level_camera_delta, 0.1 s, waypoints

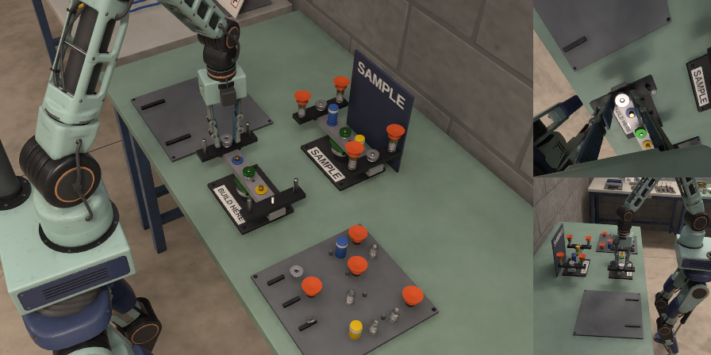R -100 963 1079, 0 100 0, 94 0 34, 37. Base. Camera 1935, 0 72 70, 100 0 0

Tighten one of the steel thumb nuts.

R500500500500424500500 B500500500
